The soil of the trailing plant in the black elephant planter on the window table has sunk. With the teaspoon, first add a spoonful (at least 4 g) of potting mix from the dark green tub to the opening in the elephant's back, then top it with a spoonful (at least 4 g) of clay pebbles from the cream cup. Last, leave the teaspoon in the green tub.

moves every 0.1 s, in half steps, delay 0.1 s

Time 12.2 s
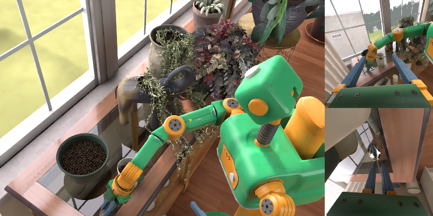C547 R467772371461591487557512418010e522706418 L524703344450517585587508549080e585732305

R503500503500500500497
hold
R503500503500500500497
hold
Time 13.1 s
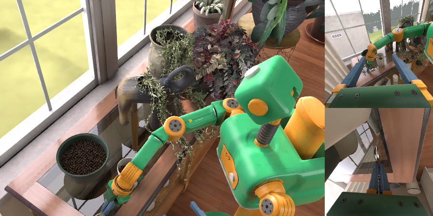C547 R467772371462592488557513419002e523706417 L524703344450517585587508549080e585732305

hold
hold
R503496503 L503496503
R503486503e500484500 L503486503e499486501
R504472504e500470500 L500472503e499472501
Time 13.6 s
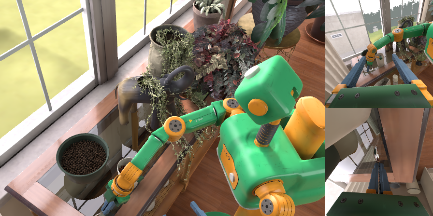C547 R467769371462591487557513419002e523704417 L524701344450517585587508549080e585731305

R503458505e500458500 L502458504e497458500
R503448505e500454500 L503448503e496452496
R503448503e500456500 L503450503e497452497
R503452503e500458500 L501454501e497456500
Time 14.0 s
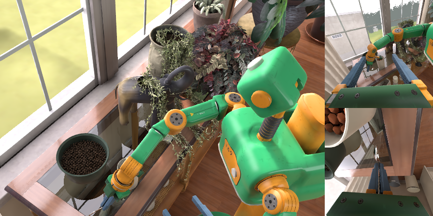C547 R467760371462592487557513419002e522695418 L524692344450517585587508549080e584722304

R503458503e501460499 L500458503e499458501
R503458503e501458499 L502458504e499458501
R503456503e501458499 L503456503e500456500
R503454503e501458499 L503454503e499456499
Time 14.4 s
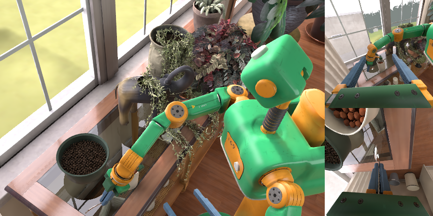C547 R467752371462592487557513419002e522686418 L524683344450517585587508549080e584713304

R503458503e501462499 L503458503e497458500
R503460503e501462499 L502462504e499460501
R503460503e501460499 L500460503e499458501
R503464503e503464497 L503466503e502462504
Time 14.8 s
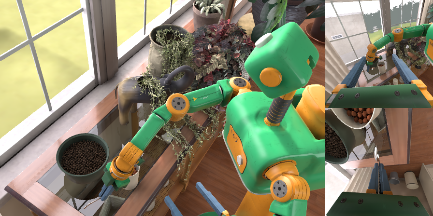C547 R467743371462591487557513419002e522677418 L524674344450517585587508549080e584704304

R503476503e501474496 L503478503e503474505
hold
hold
hold
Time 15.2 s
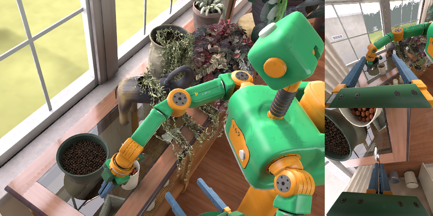C547 R467740371462591487557513419002e523674417 L524672344450517585587508549080e585701305

hold
hold
hold
R504500504e504492496 L503498503
Re502486491
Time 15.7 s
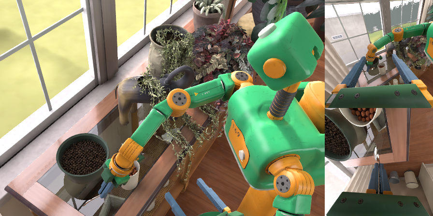C547 R467740371462592487557512419002e523673417 L524672344450517585587508549080e585701305

Re504484490
R504498504e506482487 Le497500500
R503498505e509478484
Re506486490
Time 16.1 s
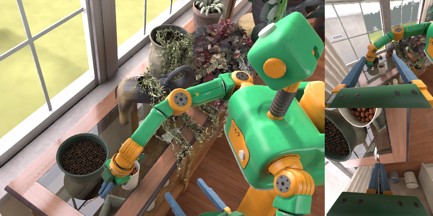C547 R467740371461591488557513419002e524670415 L524672344450517585587508549080e585701305

hold
hold
hold
hold
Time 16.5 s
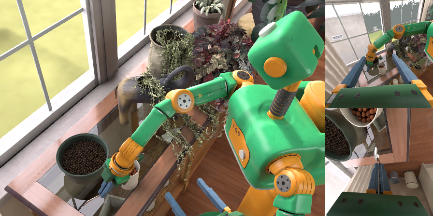C547 R467740371462591487557513419002e524669415 L524672344450517585587508549080e585701305

R509496511499492499506
R517494520499482499500
R524490530497472497500e480474565
R530490535497464497500e479486581
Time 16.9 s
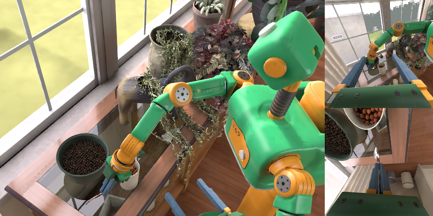C547 R470739375465591480568511428002e521664423 L524672344450517585587508549080e585701305

R533490538497460497500e484494585
R533490538498460496500
R535494536498460496500
R533496538498460496500
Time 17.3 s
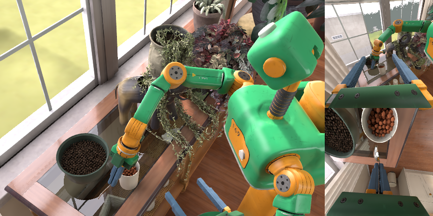C547 R475737382472591471584509447002e519662439 L524672344450517585587508549080e585701305

R533498538500460494500
R534498540500460494500
R534500540500460494500
R535500542500460494500
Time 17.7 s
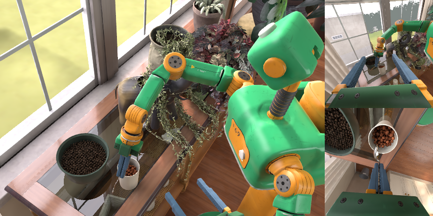C547 R482737389484592463596506473002e520664451 L524672344450517585587508549080e585701305

R537500543500460494500
R537500546501460493500
R538504550501460493500
R539508553502460491500
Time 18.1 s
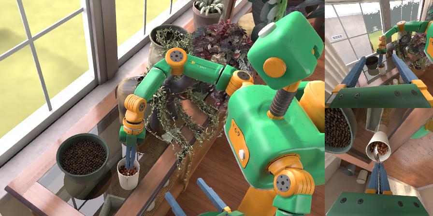C547 R489737398499592460600502501002e523667460 L524672344450517585587508549080e585701305

R540512554502460491500
R542516556504460490500
R542518556504460490500
R539520556504460490500e503510508
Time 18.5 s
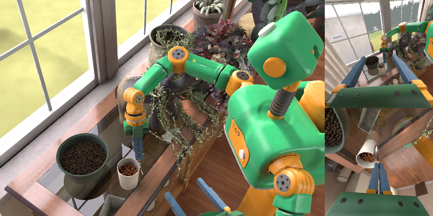C547 R496739409515592463596496529002e525670465 L524672345450517585587508549080e585701305

R534528552505462491500e499510499
R527536545507464493500
R522550535505466494500
R516562527504470496500
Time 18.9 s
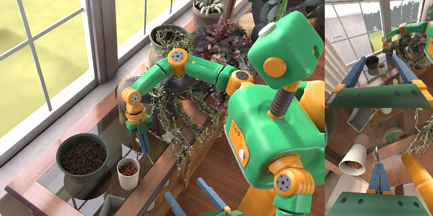C547 R502747419529591471584490553002e524674464 L524672345450517585587508549080e585701305

R513570522504474496500
R510572519504478498500
R507568517504484501500
R505560512504488501500
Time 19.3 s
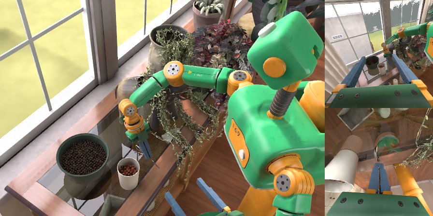C547 R504762422536591478574486565002e523683457 L524672344450517585587508549080e585701305

R503546505
R501534501
R501522501
R499514501499500501524
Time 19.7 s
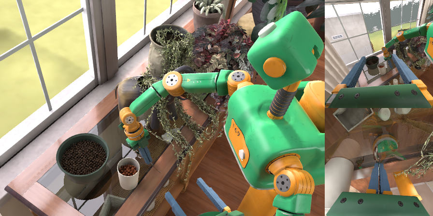C547 R504770423537591480573485567002e523688453 L524672344450517585587508549080e585701305

R499508499
R497502497500500500525
R496498496
R497496495
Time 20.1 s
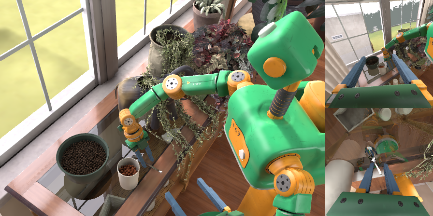C547 R503771422537591480572485567028e523690450 L524672345450517585587508549080e585701305

R498496496
R497494497
R499490499502500504500
R500484500505498507500
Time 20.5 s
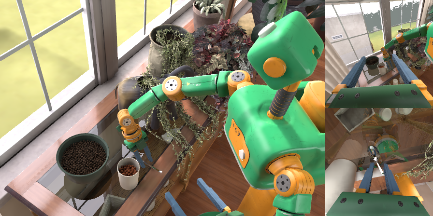C547 R502769421536591481573486567028e522689450 L524672344450517585587508549080e585701305

R500480503506498508500e495468517
R502480504508498509500
R504482501512496513500
R506486500515496519500
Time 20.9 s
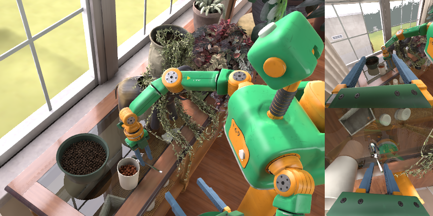C547 R502766422529595488572487568028e522682454 L524672345450517585587508549080e585701305

R510490498518494522500
R511490496523494523500
R511492496524492524500
R510494495523492526500e493486483
